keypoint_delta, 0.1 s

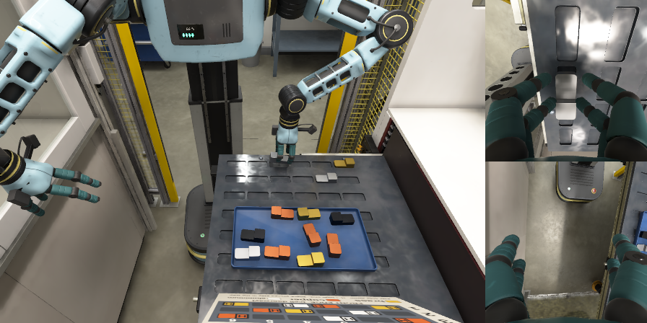R -394 486 389, 19 94 29, 97 -23 10, 112, tips 19 -66 131, 19 66 131, -19 66 131, -19 -66 131. L 132 666 710, -3 100 0, -2 0 -100, 36, tips 19 27 131, 19 -26 131, -19 -20 130, -19 20 131. Base. Camera 721, -1 70 71, 100 1 0

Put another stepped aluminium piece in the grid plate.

R500500500t500500500i500500500m500500500r500500500 L500502500500500495501500504t500500500i500499500m500514495r500486495 B500500500
